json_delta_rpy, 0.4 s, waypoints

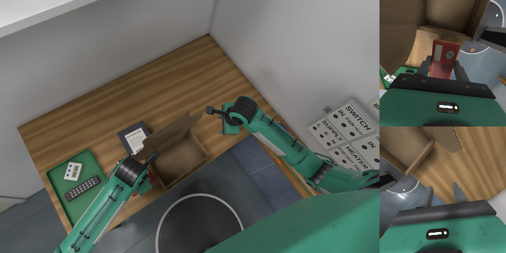R 454 -202 1011, 18 3 -98, 91 -38 16, 50. L 383 170 966, -1 -1 -100, -98 -22 1, 57. Camera 241 116 1839, 29 -22 -93, -42 -90 8

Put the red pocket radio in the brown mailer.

{"right": {"position": {"x": -0.3, "y": -0.3, "z": 0.0}}, "left": {"position": {"x": 22.6, "y": -127.4, "z": -3.3}, "rotation": {"roll": 0.0, "pitch": -0.1, "yaw": -1.6}, "grip": 0.43}}
